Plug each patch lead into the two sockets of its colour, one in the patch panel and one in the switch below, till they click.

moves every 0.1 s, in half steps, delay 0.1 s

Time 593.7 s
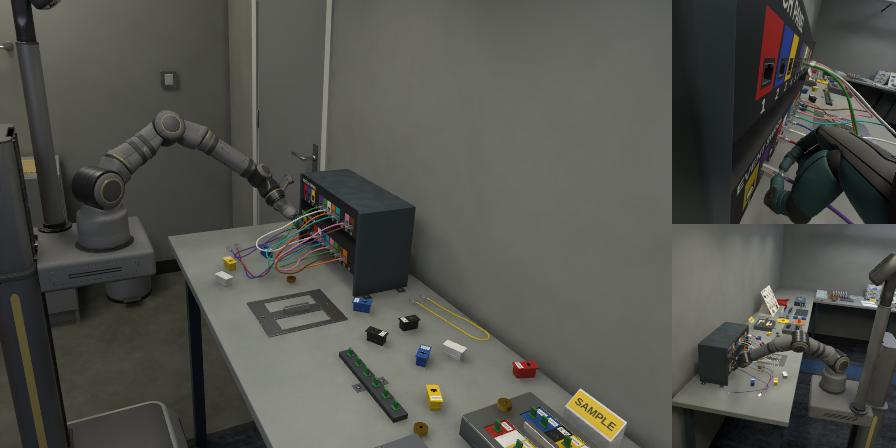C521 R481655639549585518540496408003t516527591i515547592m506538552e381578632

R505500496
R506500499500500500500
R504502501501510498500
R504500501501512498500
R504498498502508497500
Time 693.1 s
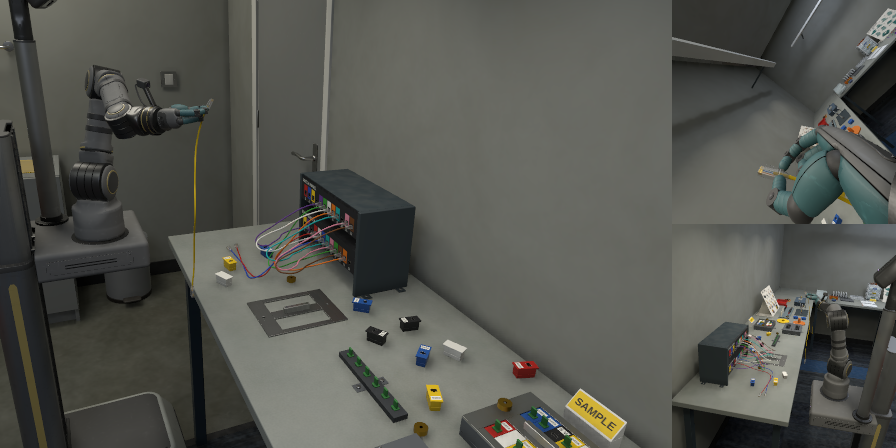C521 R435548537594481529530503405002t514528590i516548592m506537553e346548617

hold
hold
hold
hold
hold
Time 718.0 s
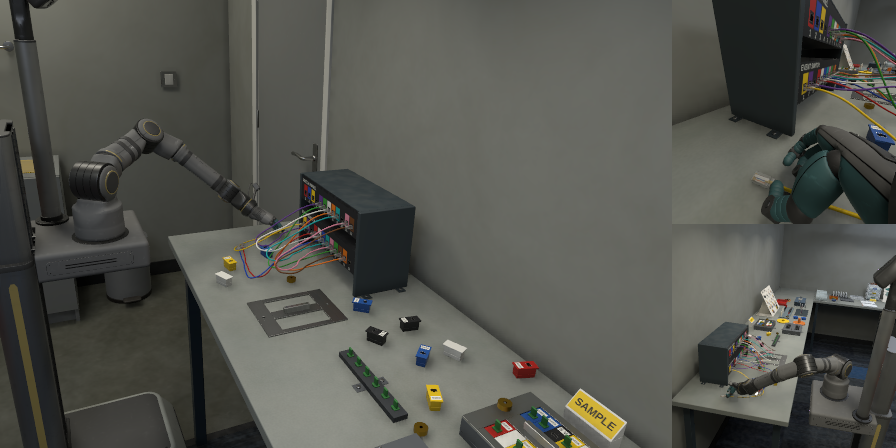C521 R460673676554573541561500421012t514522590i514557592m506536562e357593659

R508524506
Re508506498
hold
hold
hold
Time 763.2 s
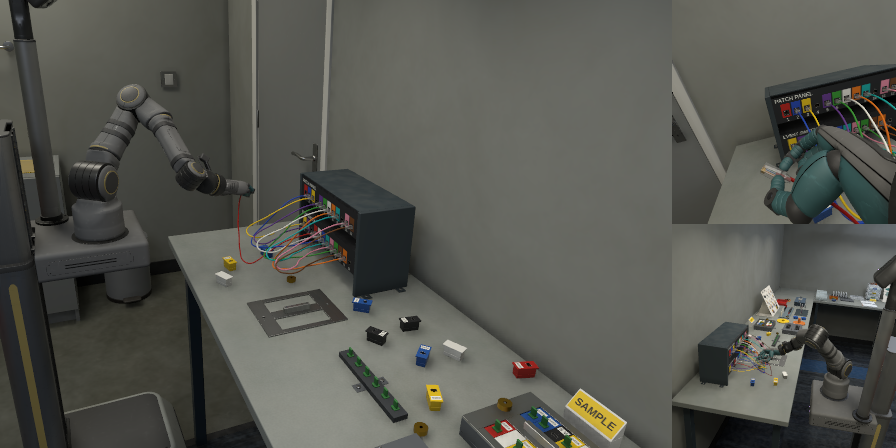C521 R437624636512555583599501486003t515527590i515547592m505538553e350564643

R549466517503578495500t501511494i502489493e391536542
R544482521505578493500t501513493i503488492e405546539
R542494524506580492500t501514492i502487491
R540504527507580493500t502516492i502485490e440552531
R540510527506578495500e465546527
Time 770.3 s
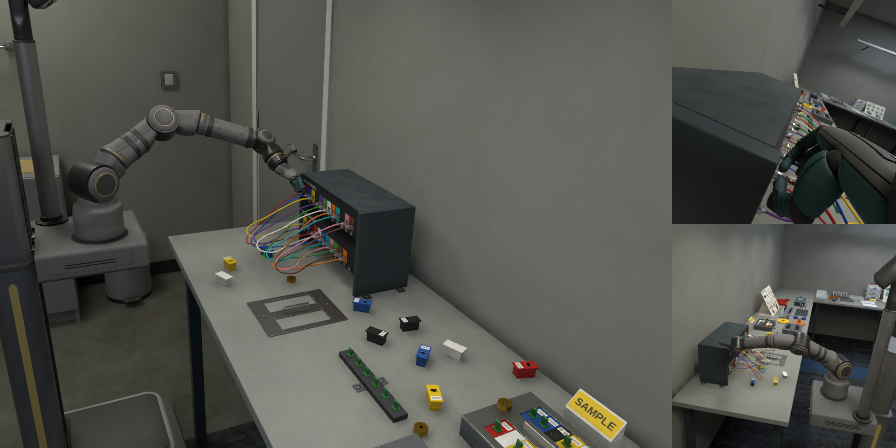C521 R480629646548588500534481408003t512528590i515547593m505538553e375578643

R515506506
R514506505
hold
hold
R504504501
R498504496
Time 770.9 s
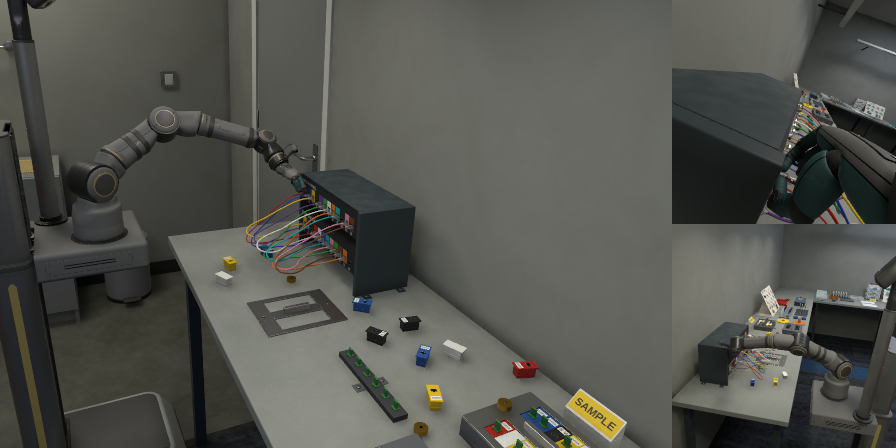C521 R481629646548588500534481408003t512528590i515548593m505538553e376579643

R496504495
hold
hold
hold
hold
R499504497
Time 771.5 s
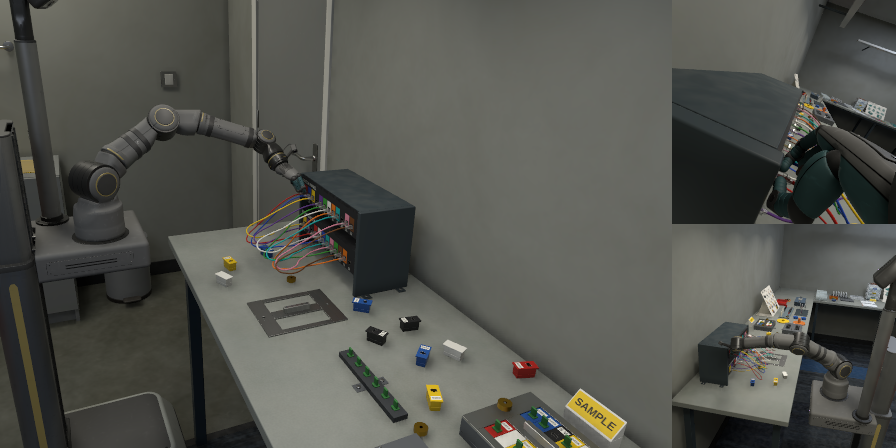C521 R481629646548588500534481408003t513527590i515547593m505538553e375577643

R501504498t505513494i503487492
Rt502505498i501495497
Rt500499500i500501500
Rt500498500
Rt500497500i500502500
Rt500497500i500503500
Rt500496500i499506500
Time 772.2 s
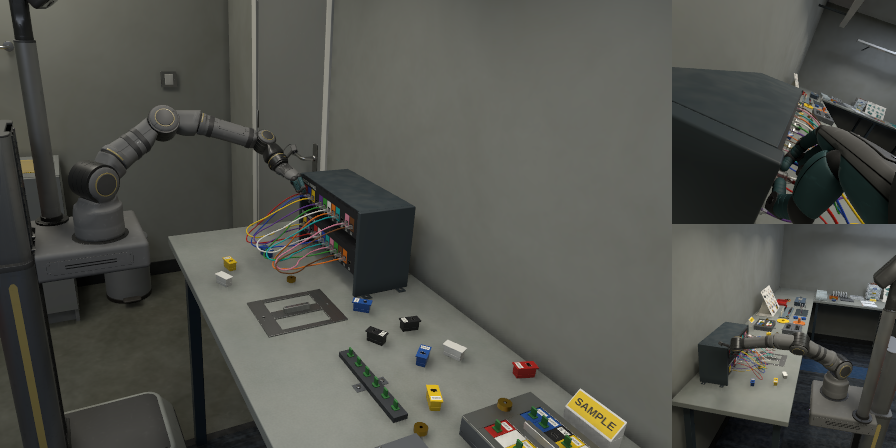C521 R481629646548588500534481408006t513525590i516548592m505538553e375578643

R501500498t500498500i499506501
Rt500500501i499506501
Rt500501500i499505501
Ri499505501
Ri499504502
Ri499504502
hold
Ri499503502
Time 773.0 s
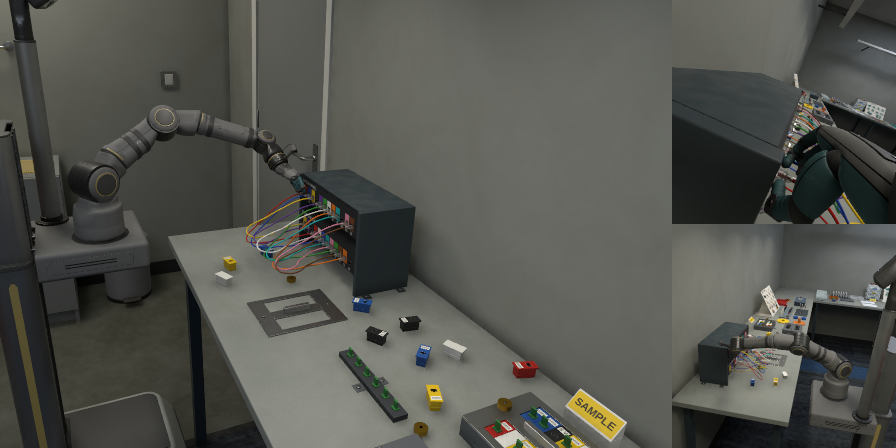C521 R480629646548588499534481408009t513524590i515554592m505538553e375578643

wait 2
R501502496504498491500
R499504494511494481500
R496504492515492474500
R494506491518492471500
R494506491516492470500i499502502
R495506494515492471500
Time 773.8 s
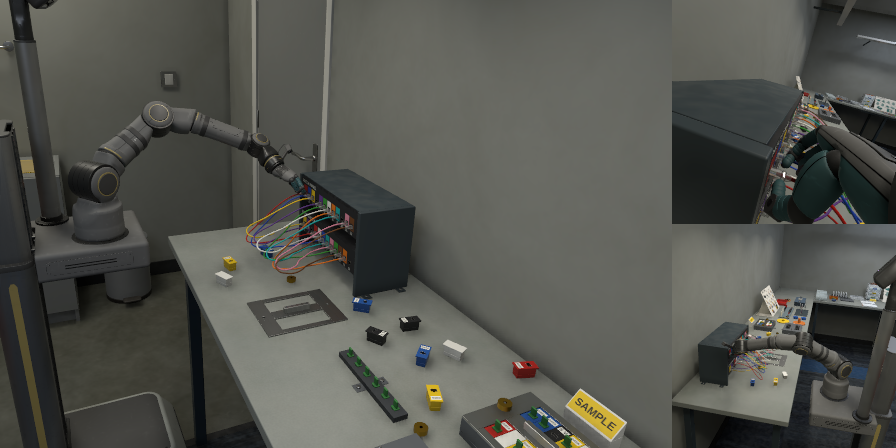C521 R480629646560580508535483408009t513524590i515554593m505538553e368575645

R496506495512494479500
Ri499502501
Rt502504501i501493499m500498509
R501506496
Ri501493498
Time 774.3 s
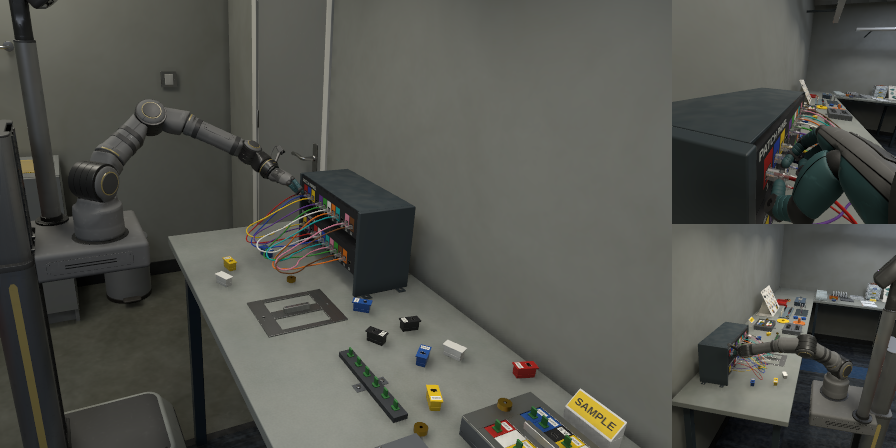C521 R480628646568572514536484408006t514525591i515551593m506536557e364575648

Rt501503500i501493499
Rt500498500
Rt500501498i500496497
Rt501508495i502491494m500500498
Rt502515491i503488490m500500497
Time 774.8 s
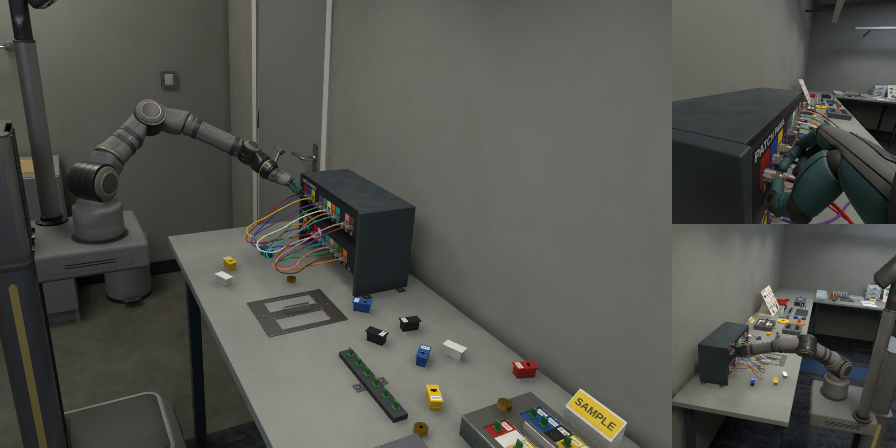C521 R480629645568572514536484408003t514526591i516546592m505536562e364575648

Rt502516491i502487491
Rt501517491i501485490m500500497
Rt502517491m500500497
Ri503485491
Rm500500497
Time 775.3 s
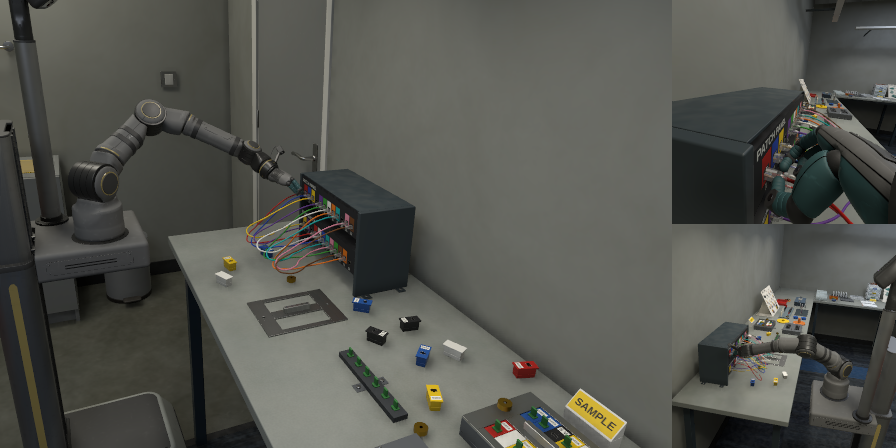C521 R480629646568571515536484408002t514527591i516546592m506536557e364575648

hold
Rt503520488i504483488m500500497
R504504501t504522485i505481485
R506506502t504523485m500501498
R511506502i505480485
R514506505
R517508507
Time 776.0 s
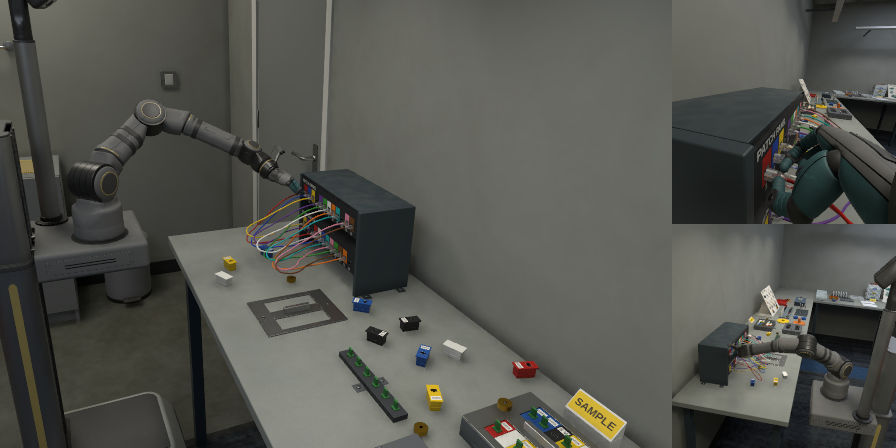C521 R480628646568572514536484408002t514527591i515546592m506537553e365575648

R520510509
R520510509
Ri505480483m500501500
hold
R514512505
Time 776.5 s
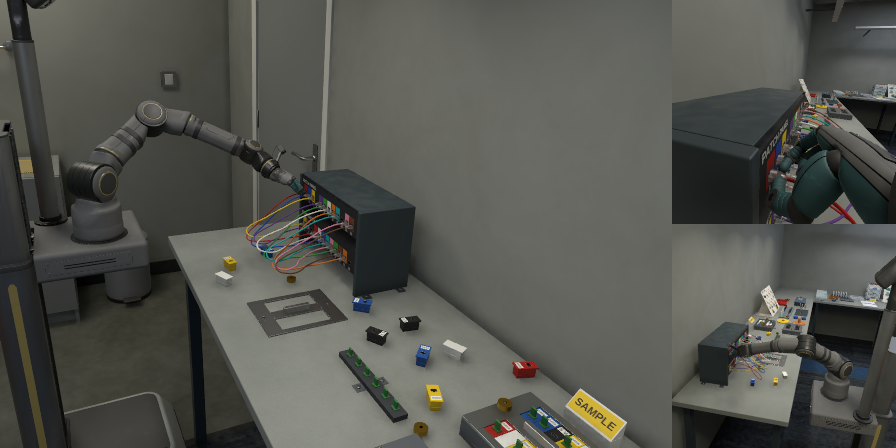C521 R481628646568572515536484408003t514527590i516547592m506538553e366576647

hold
hold
R506510502
R498508496
R496506495
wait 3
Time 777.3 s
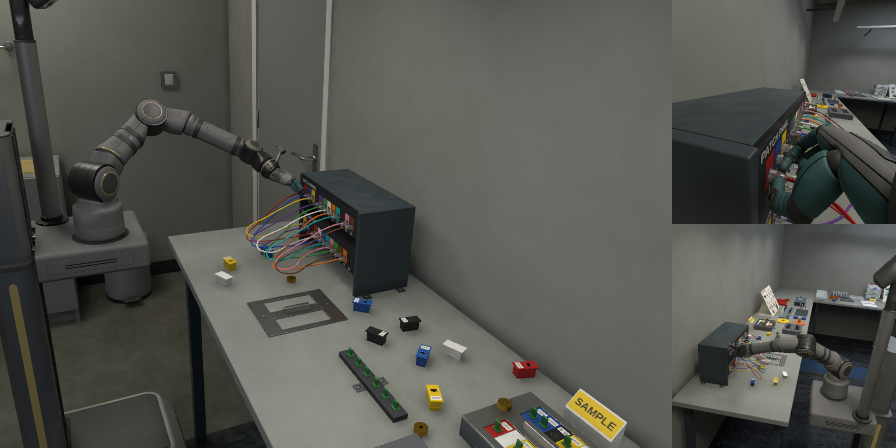C521 R481628646568572515537484408003t515527591i516546592m506538553e365575647

hold
R499506497t503521487i504481485
R501506498t502516491i503485490
Rt501506497i501494497
Rt500499500i500501500
Rt500498500
Rt499498500i499503500
Rt499497500i499503500
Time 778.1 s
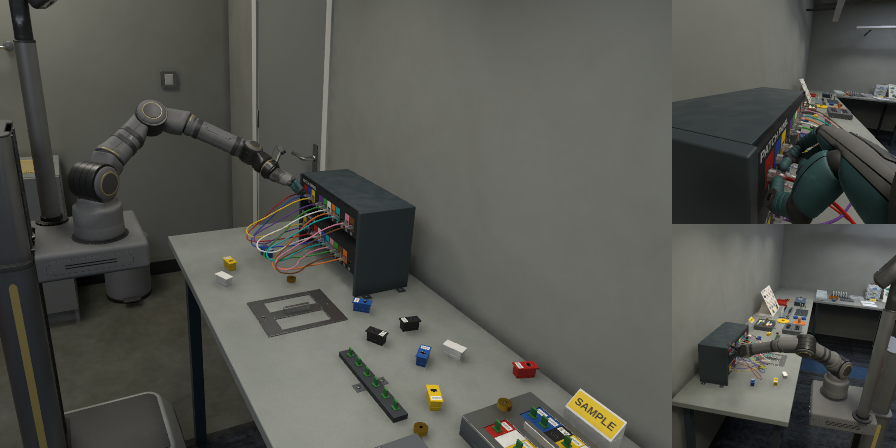C521 R480629646568572515536484408004t515526591i516547591m506538553e365575647

Rt500496500i499508500m500500501
R501504498t500499500i499509501m500499504
Ri498510501m500500505
Rt500502500i498508501m500500505
Ri498507501m500500505
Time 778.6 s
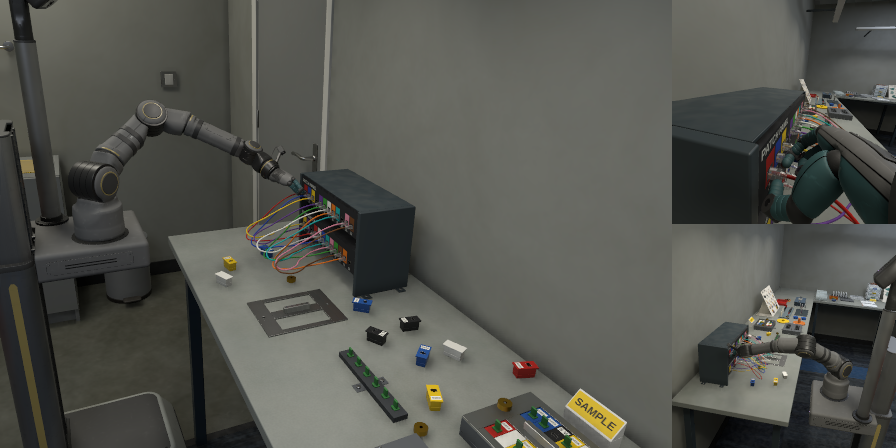C521 R480629647568572515536484408010t514523591i515553590m506538557e365575648

hold
Ri498505502m500499503
Rm500499502
Ri498504503
hold
Ri499503503
R497496493
R488482492
R470464484t500498500i498506501
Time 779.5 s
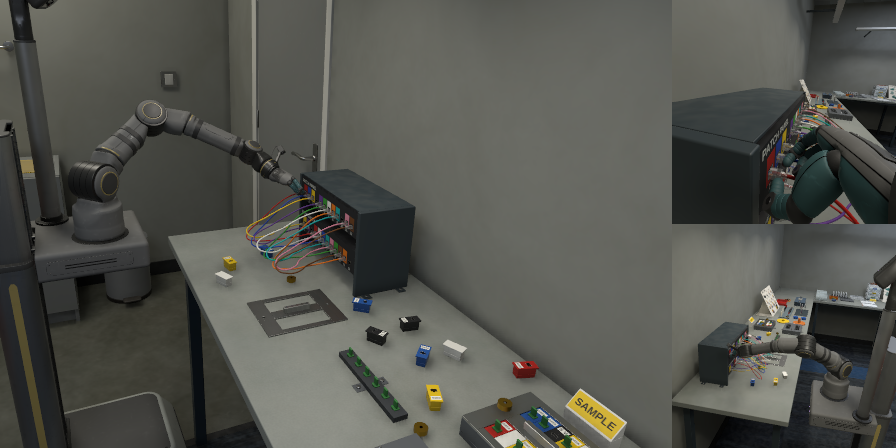C521 R480628646568572514536484408009t515524591i514556592m506536562e364574647

R445446474i499503500
R422440451502498504500t500494500i500503498
R407448427503496509500t499489501i500506498
R399462397505496513500t498488502i499511500
R396474373508494520500t498489501
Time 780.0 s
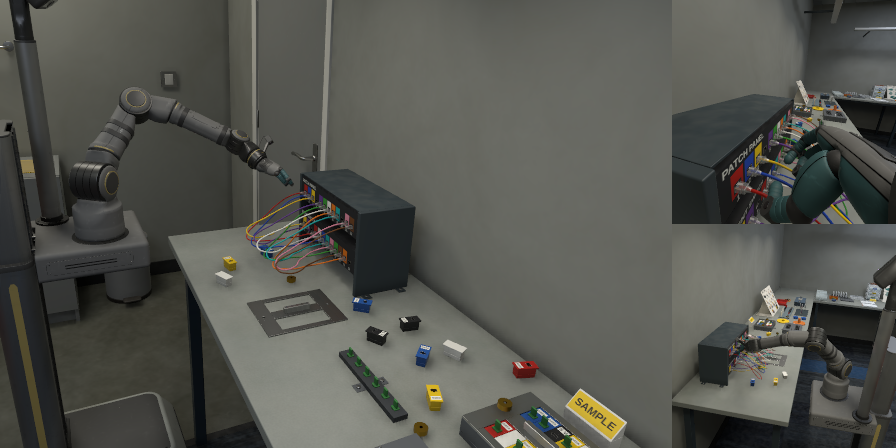C521 R467618638567573516538486409021t514517591i514563592m506536562e350560639

R400484363510492521500e430412362
R410494370509492523500e439434370
R422504384507494522500t500499500e440462403
R437504408506494519500e447482439
R451502430505496513500e456492462
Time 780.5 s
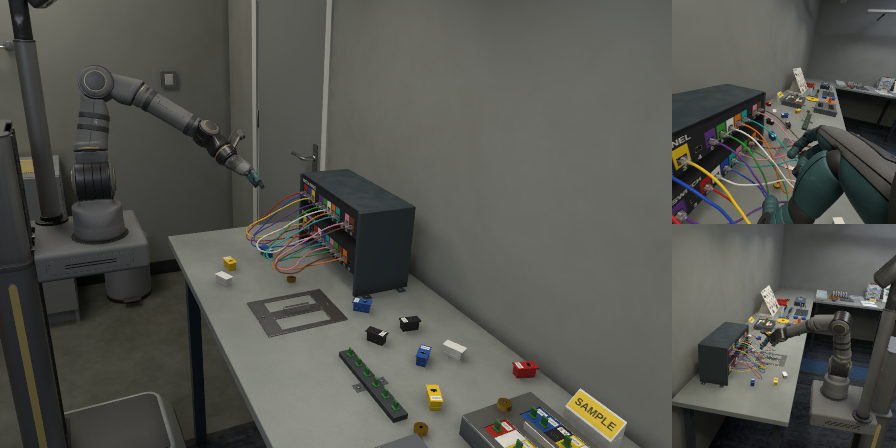C521 R448615613555580524544496410033t513508592i513571593m506536562e337548617

R470498455e470496480
Re485500490
hold
hold
hold
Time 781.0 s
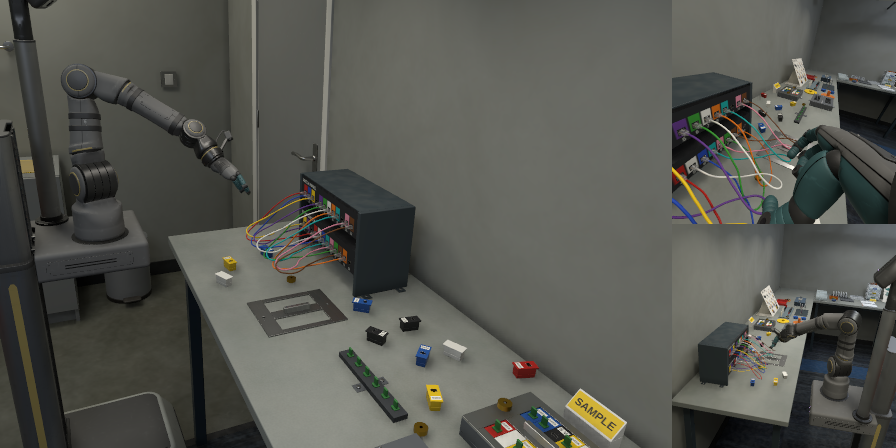C521 R443615606552582526545500411033t513508592i513571593m506536562e333547614

hold
hold
hold
hold
hold
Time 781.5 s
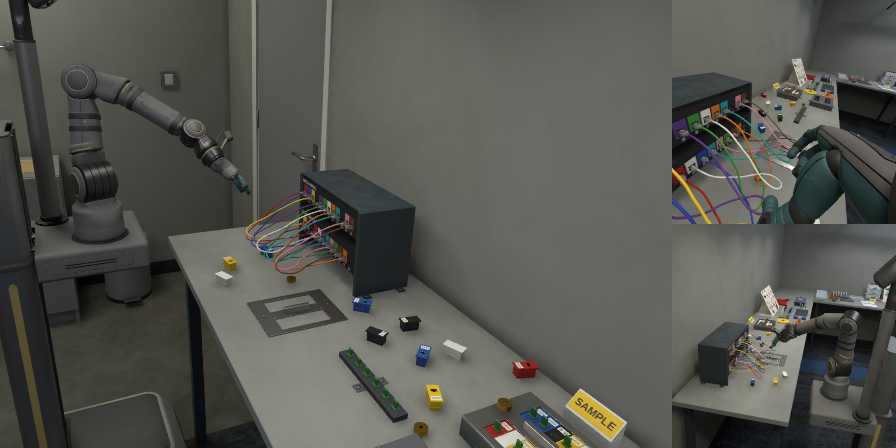C521 R443615606552582526545500411033t513508592i513571593m506536562e333547614

hold
hold
hold
hold
hold
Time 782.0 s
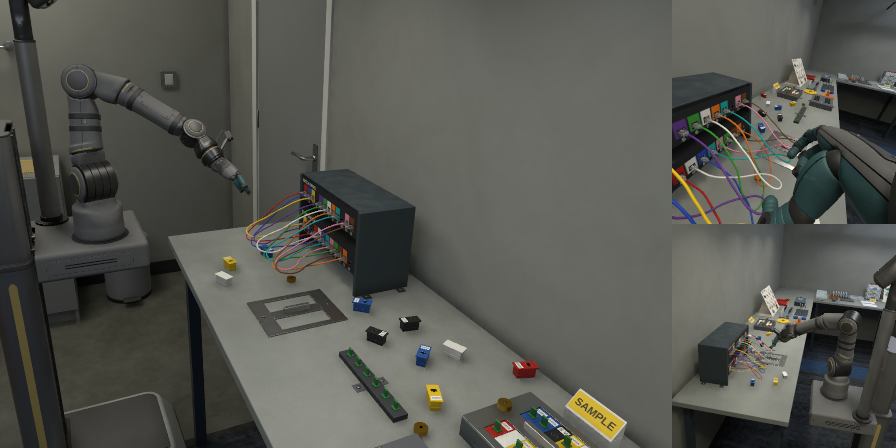C521 R443615606552582526545500411033t513508592i513571593m506536562e333547614

done
